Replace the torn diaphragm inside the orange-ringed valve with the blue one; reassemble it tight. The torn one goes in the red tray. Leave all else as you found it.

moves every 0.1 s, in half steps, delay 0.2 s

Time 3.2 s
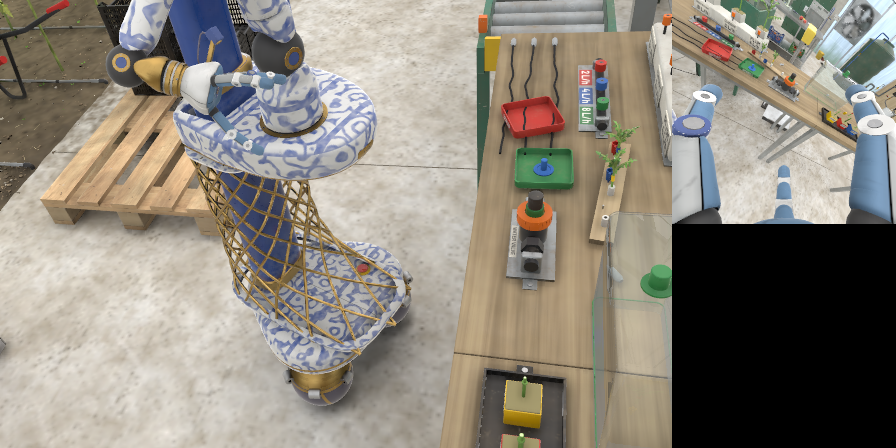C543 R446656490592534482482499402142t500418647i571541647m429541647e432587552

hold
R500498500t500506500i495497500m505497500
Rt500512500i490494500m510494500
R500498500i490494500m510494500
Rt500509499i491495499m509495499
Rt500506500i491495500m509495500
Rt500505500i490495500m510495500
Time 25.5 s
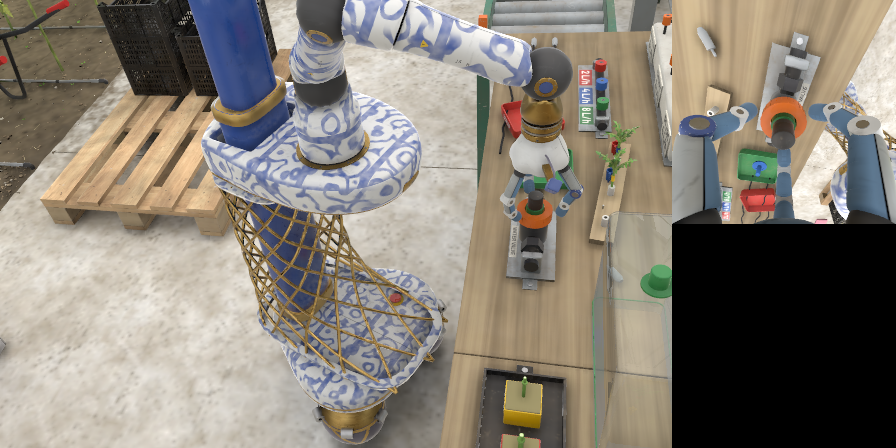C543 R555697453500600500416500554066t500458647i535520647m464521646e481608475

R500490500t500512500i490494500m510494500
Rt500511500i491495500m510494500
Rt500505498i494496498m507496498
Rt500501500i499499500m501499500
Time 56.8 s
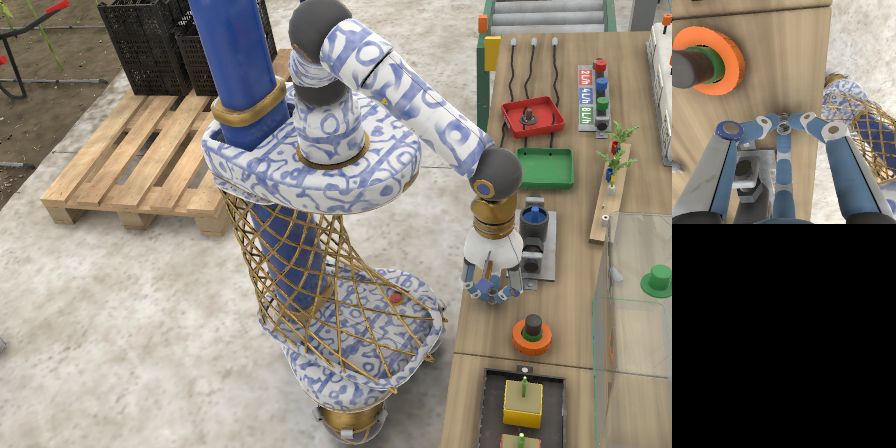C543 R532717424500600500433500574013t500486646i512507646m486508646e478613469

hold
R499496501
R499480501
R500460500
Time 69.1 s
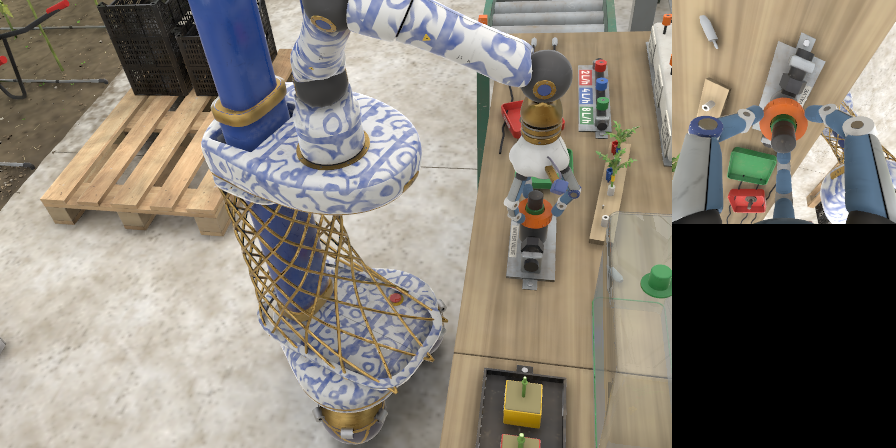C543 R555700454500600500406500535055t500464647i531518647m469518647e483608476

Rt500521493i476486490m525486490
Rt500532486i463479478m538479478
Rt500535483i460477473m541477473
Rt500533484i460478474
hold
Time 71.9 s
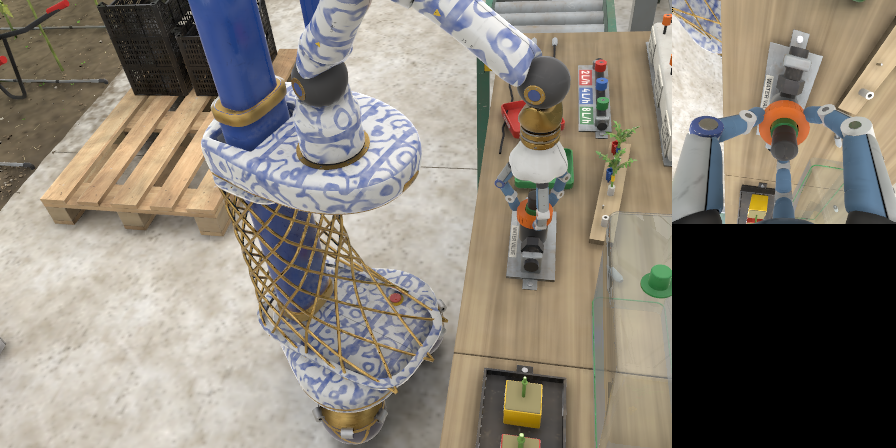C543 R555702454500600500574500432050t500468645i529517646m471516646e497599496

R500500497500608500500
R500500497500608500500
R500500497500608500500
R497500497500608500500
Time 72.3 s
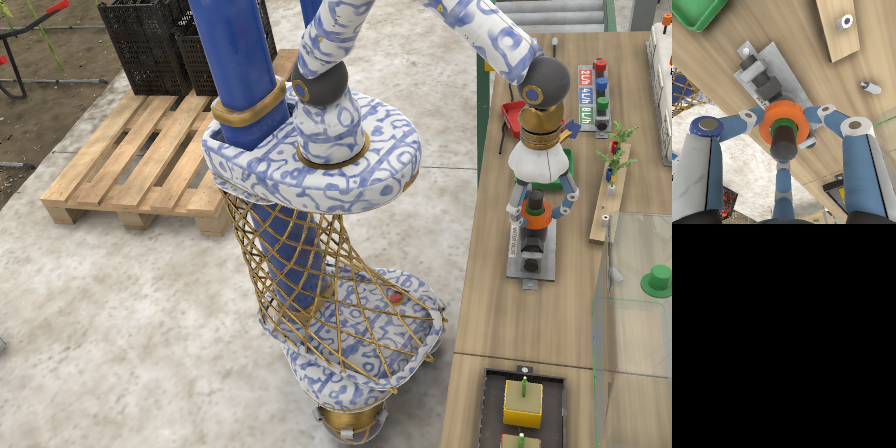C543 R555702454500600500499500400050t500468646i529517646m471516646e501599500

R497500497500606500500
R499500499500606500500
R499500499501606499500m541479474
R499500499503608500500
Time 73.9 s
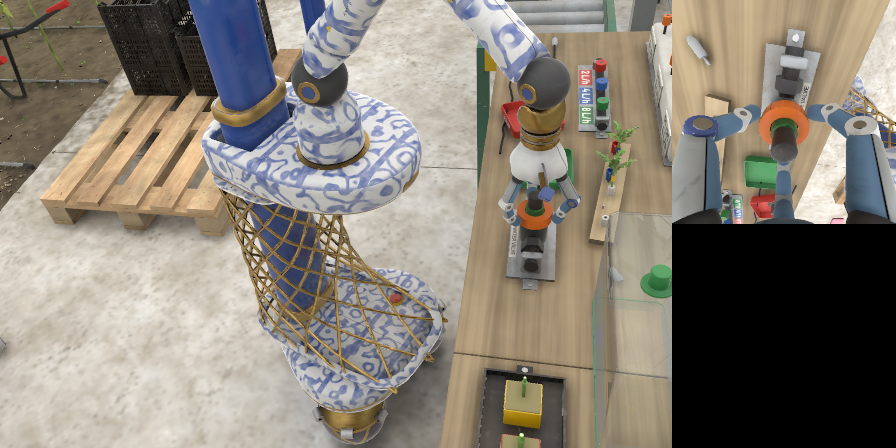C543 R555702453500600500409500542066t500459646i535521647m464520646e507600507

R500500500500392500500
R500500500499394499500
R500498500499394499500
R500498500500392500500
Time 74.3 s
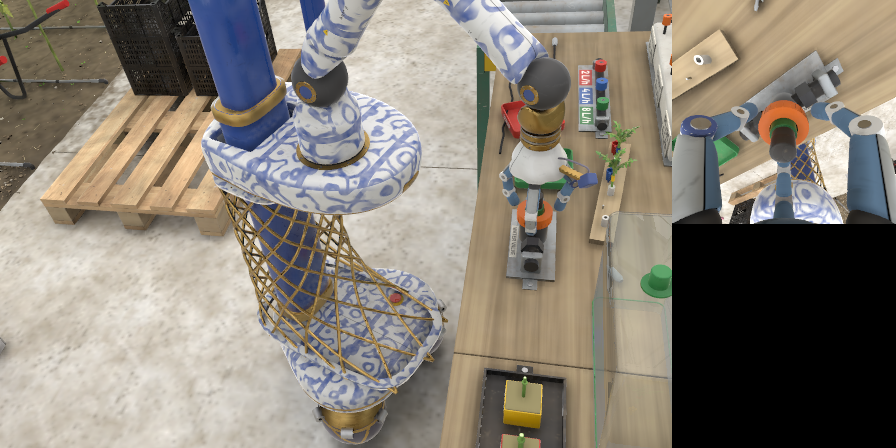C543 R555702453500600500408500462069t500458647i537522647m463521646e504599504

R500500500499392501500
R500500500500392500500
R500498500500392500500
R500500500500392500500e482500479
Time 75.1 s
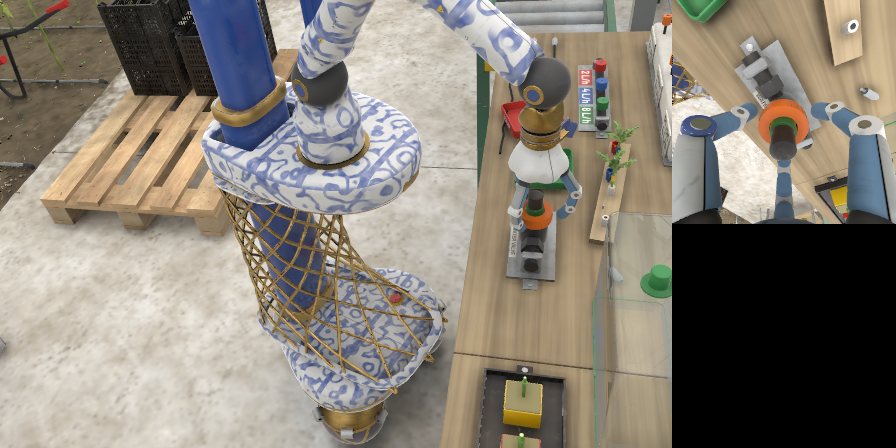C543 R555702453500600500547500412069t500458647i537522647m463521646e498599496

R500500500500394500500
R499500501500392500500
R499500501500392500500
R500500500500392500500
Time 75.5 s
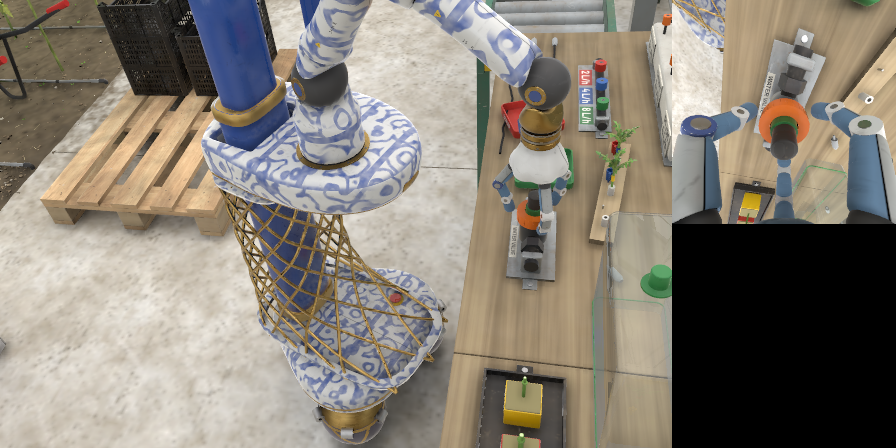C543 R555702453500600500597500474069t500458647i537522647m463521646e495600493

R500500500500392500500
R500500500500394500500e482508476
R500500500500394500500
R500500500500394500500
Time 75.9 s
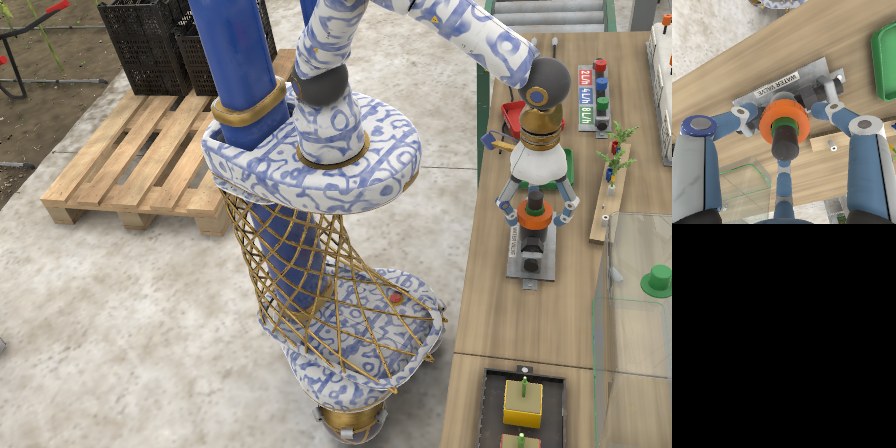C543 R555702454500600500584500554069t500458647i537522647m463521646e491601488

R501500501500392500500
R500500500500392500500
R499500499500394500500
R499500501500394500500
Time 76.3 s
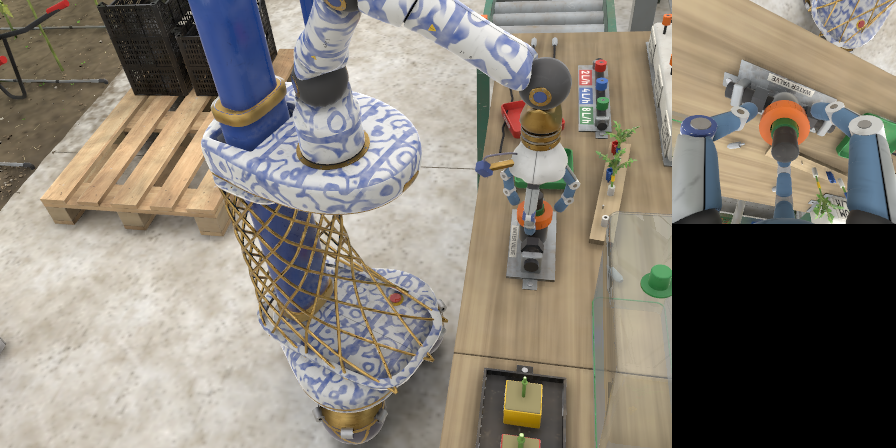C543 R555702454500600500517500599069t500458647i537522647m463521646e488603483

R499500501500392500500e479518470
R500500500500392500500t500503500i498498500m502499500
R500500500500394500500t500505500i496497500m504497500
R500500500500402500500t500505500e482524467
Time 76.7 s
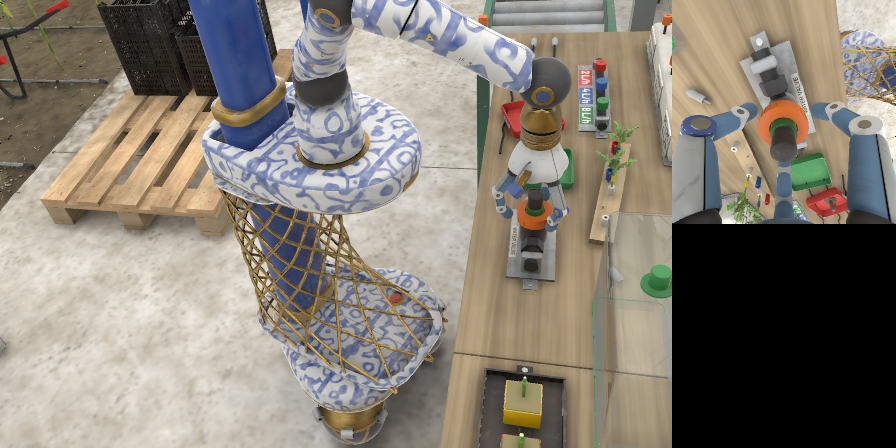C543 R555702454500600500439500579069t500458647i537522647m463521646e484607477

R500500500500438500500t500505500i496498500m504497500
Rt500506500i496498500m504498500
R499500501500498500500t500506500i496498500m504498500
Rt500501500i496498500m504498500
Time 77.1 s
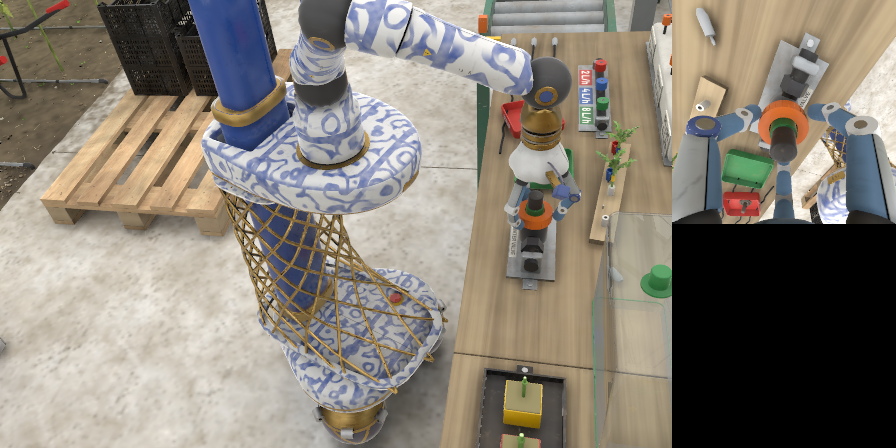C543 R555702453500600500405500532058t500464647i533519647m467519647e481610472

Ri496498500m501500500
R500500500t500509498i492496498m508496498
Rt500523492i477487490m524486490
Rt500534484i464479478m537478478
Rt500536482i460476474m540476474
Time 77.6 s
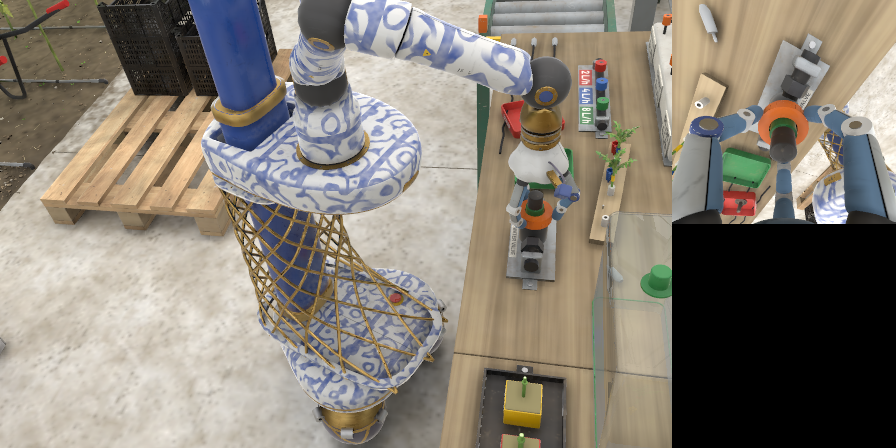C543 R555702454500600500405500533052t500466647i529517647m470517646e481610473

Ri461476474
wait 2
R497498500500546500500i462475475
R497500500500592500500
R499498501500608500500
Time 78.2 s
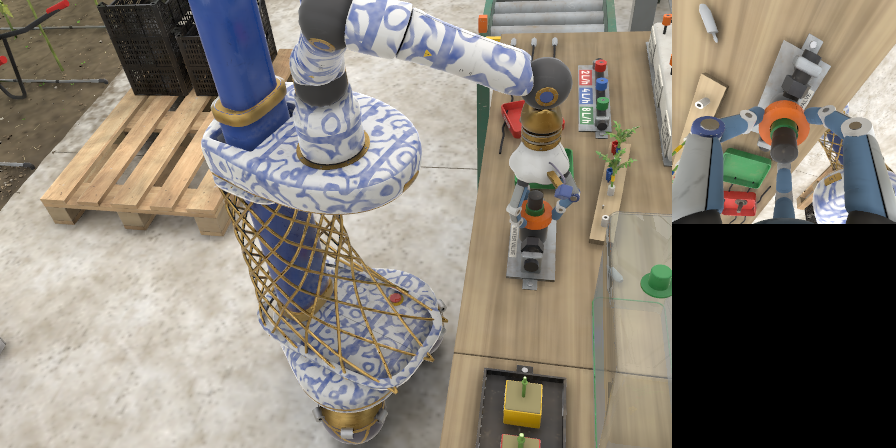C543 R555702454500600500411500546050t500467646i528518646m471517646e482609474

R500498500500610500500
R500498500500608500500
R499498499500610500500
R500498500500610500500
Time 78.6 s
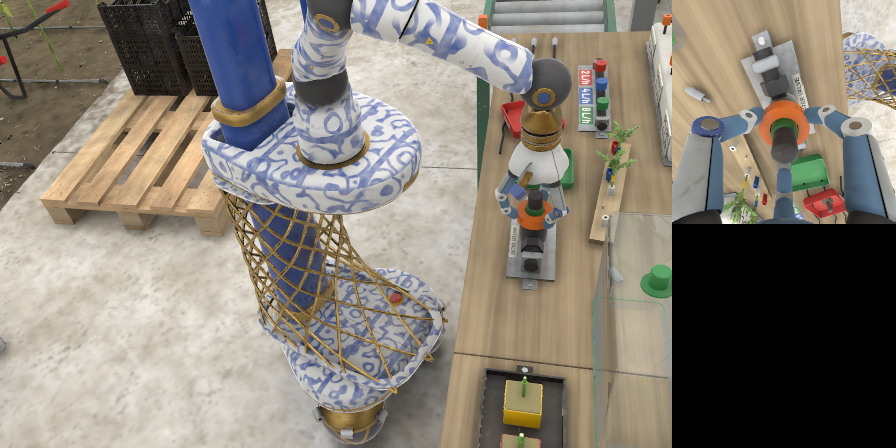C543 R555702454500600500473500596050t500468646i528518646m471517646e486605480

R500498500500608500500
R500498500500608500500
R500498500499608501500
R500498500499608501500e512492519
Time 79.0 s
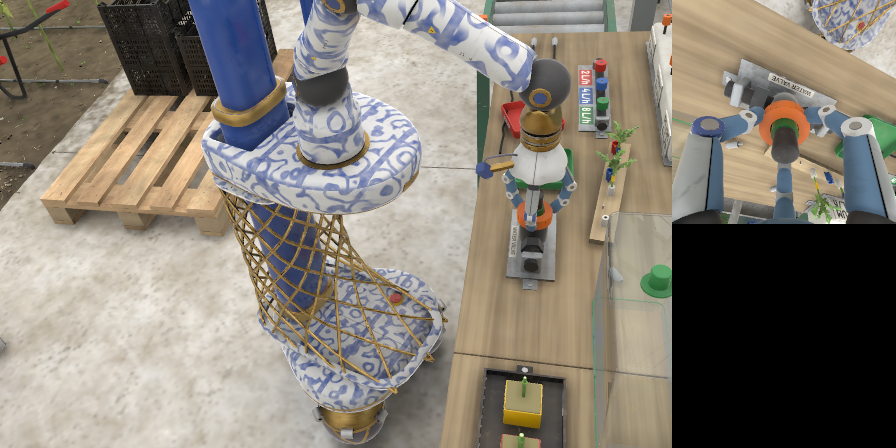C543 R555703454500600501554499584050t500468646i528518646m472517646e490602486

R500498500500608500500t500534483i462474474
R499498499500608500500
R500498500500608500500
R500498500500608500500
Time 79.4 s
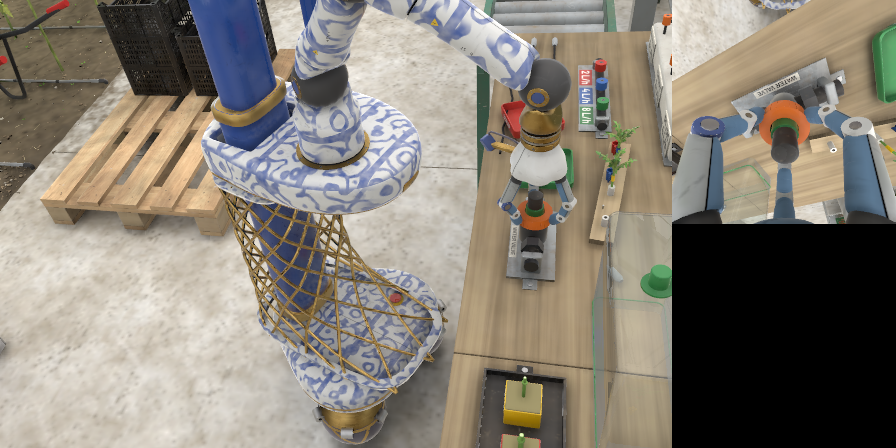C543 R555703454500600500599500517050t500467646i529517646m472517646e493601490

R499498499500608500500
R499498499500608500500
R499498499500610500500
R501498499500608500500
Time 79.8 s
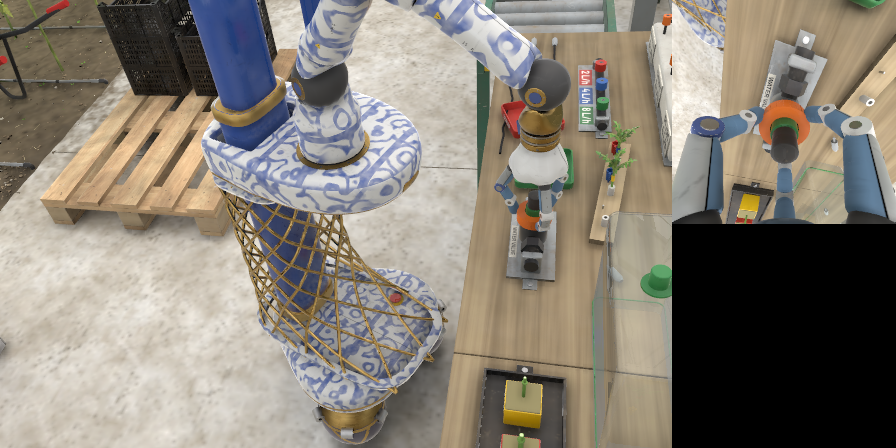C543 R555703454500600500578500438050t500467646i529517646m472517646e496600494

R501498499500608500500i461476474m537475475
R499498499500608500500
R499498499500608500500
R499496499500608500500
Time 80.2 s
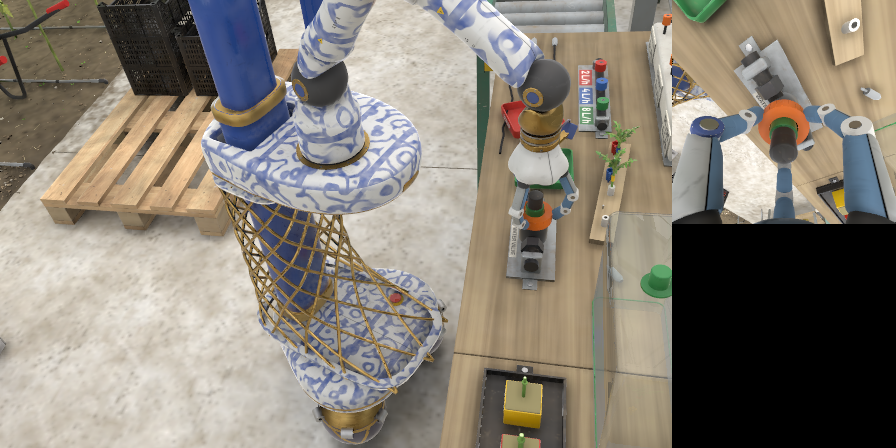C543 R555703454500600500507500400050t500467646i529516646m472517646e500599498

R499496499500608500500
R500498500500608500500
R500498497500608500500
R500498497500608500500
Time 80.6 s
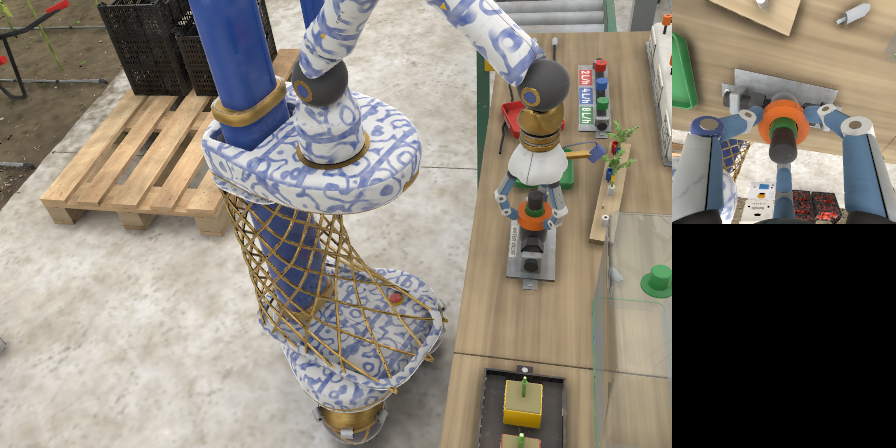C543 R555703454500600500430500428050t500467646i529516646m472516646e503599502

R500498497500608500500e508502511
R499498499501606499500
R500496497501602499500
R500496497501580501500
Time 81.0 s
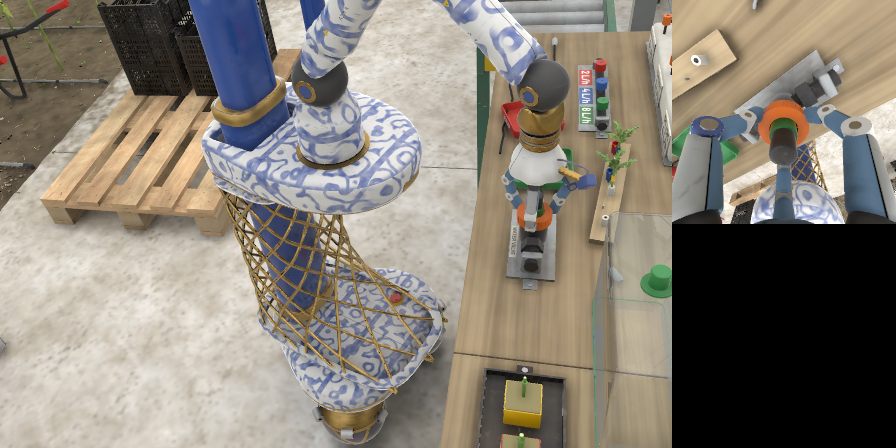C543 R555703454500600500400500503050t500467646i528517646m471516646e505599505

R500496497500558500500
R500496497500550500500m535473475
R500496500500546500500i460481475m534469474
R500498500500546500500i458485475m532465474
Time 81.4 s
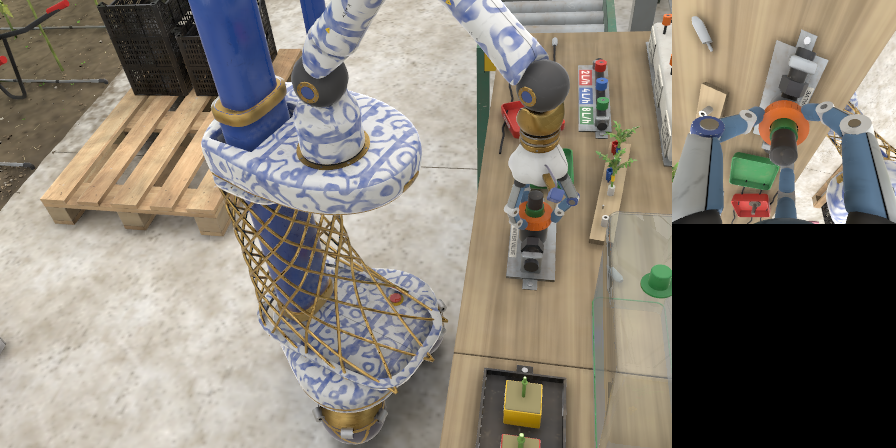C543 R555703453500600500414500551050t500467646i531510645m475523646e508600507

R500498500500544500500i457489476m530462474e521506522
R500496500501528501500i456491476m528460474
R500496500500512500500
R500496500500504500500i456492476m529459473
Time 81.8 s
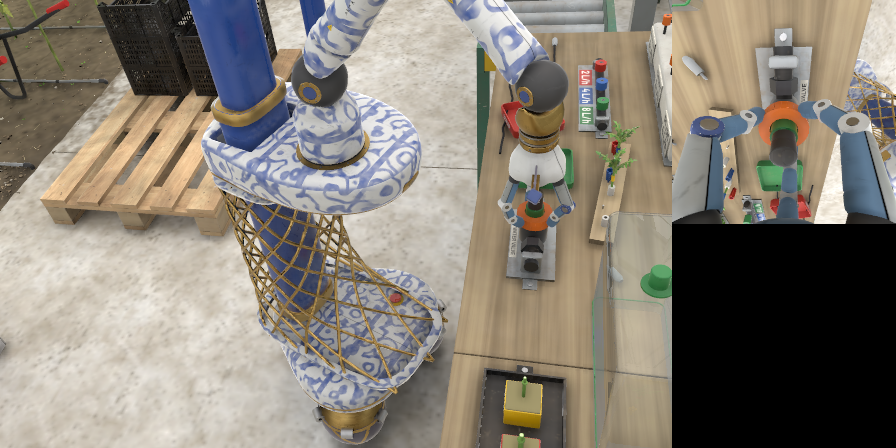C543 R555703453500600500432500573049t500468646i531509645m476524646e511601510

hold
Rt500526489i465490483m526467480
Rt500509497i488497496m510490496e507502507
R503494500t500499500i501499500m500501500
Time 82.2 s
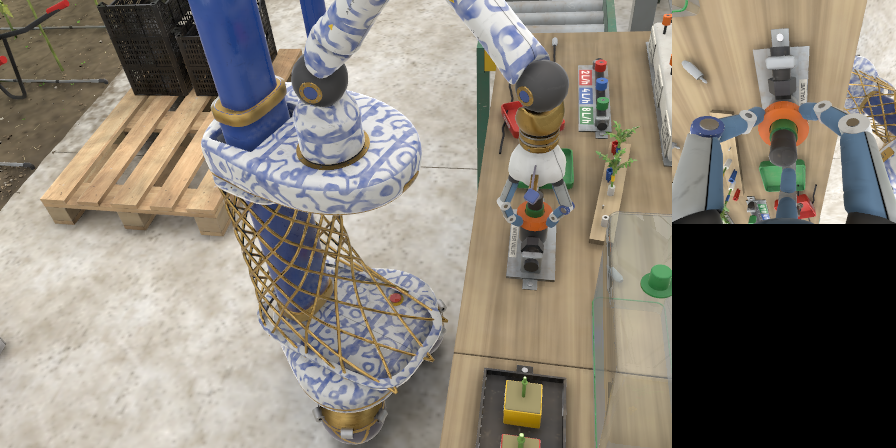C543 R554703453500600500432500573049t500467646i530510645m475523646e511601511

Rt500499500i501500500
Rt500498500i501500500m498500500
Rt500498500i500501500m498500500
R499496501t500494500i504504500m494500500
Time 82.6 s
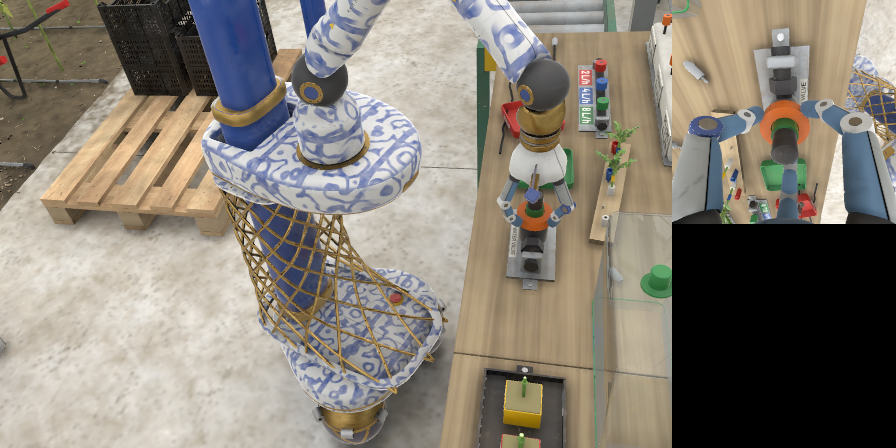C543 R555703453500600500433500574055t500465646i534510646m474526646e512601512

R499480501500492500500t500489500i509510500m488500500e498496510
R499462501500484500500t500484500i513515500m484502500e493492513
R499448501500478500500i509512500m487501500
R496438501499476499500t500499500i499504500m497498500
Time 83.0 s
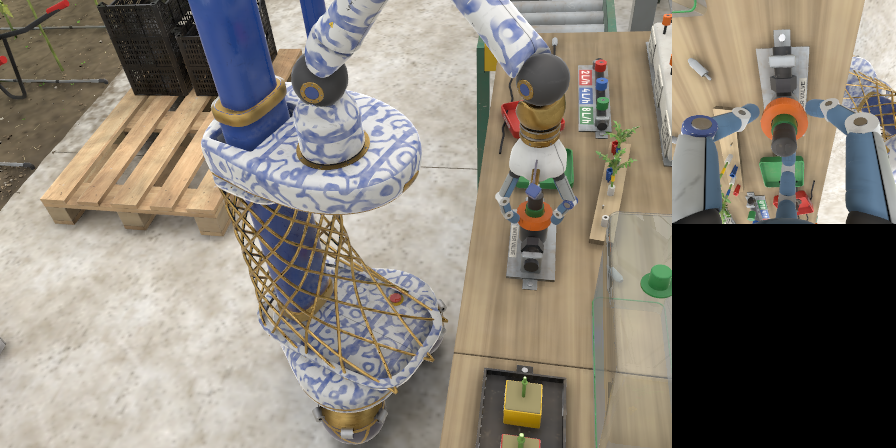C543 R555698453500600500429500570074t500455646i541519646m464526646e511600513

R489438508492476494500t500499500i500502500m497499500
R481444518486476488500t500494500i505503500m493502500
R473450524482480484500t500486500i512507500m488506500
R469456525479482481500t500483500i515509500m485508500
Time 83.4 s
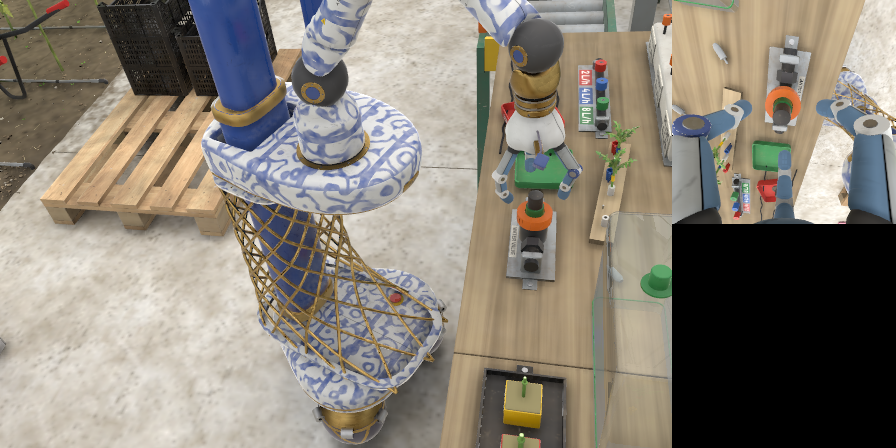C543 R553685455506600494417508555085t500449646i544525646m456526647e500593518

R470458526479482481500t500485500i516510500m484509500
R471460525479484481500t500482500i516510500m483509500
R476468521482488484500t500487501i513508500m486508500
R481476515489490489500
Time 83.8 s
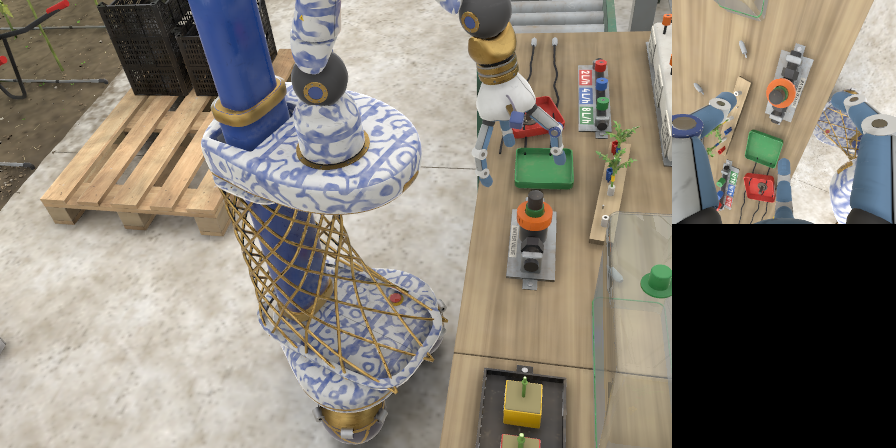C543 R547675460522595480413529540128t500429647i563536647m438536647e476586524

R491488508494494494500t500494500
R496496501t500497499i501500500
hold
hold
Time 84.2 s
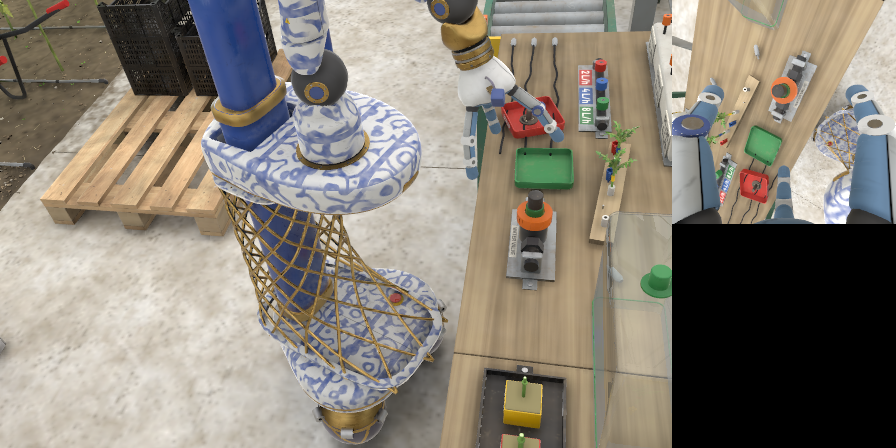C543 R544672463529593475413536534142t500418647i571541647m429541647e466585526

hold
hold
hold
hold
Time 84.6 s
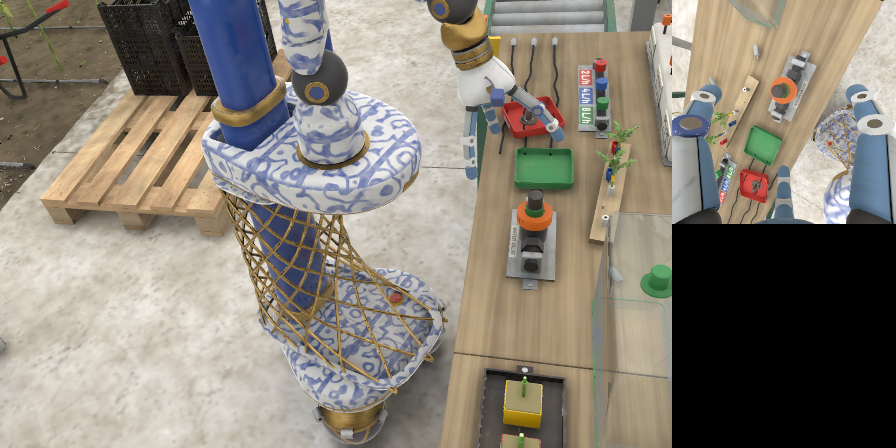C543 R544672462528593475413536534142t500418646i571541647m429541647e466585526

hold
hold
hold
hold
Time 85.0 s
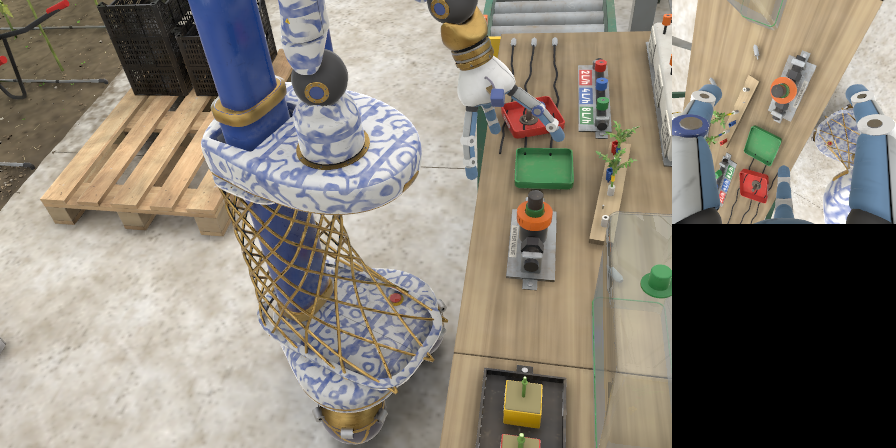C543 R544672462528593475413536534142t500418646i571541647m429541647e466585526

done
